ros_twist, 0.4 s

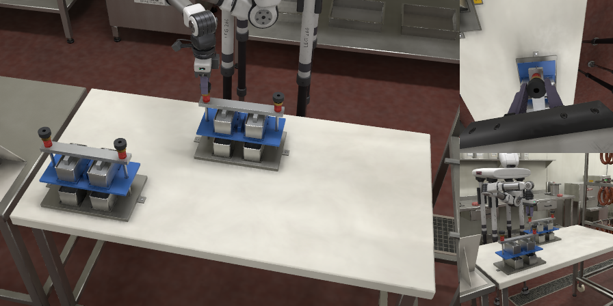R 649 -104 1035, 0 0 -100, -99 -15 0, 32. Base. Camera 2047 301 2140, -70 -17 -69, -22 98 -1

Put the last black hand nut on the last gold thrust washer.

twist: {linear: {x: -0.001, y: 0.000, z: -0.001}, angular: {x: 0.00, y: 0.00, z: -1.51}}
gripper: {position: 0.043}
cmd_vel: {linear: {x: 0.000, y: 0.000}, angular: {z: 0.000}}
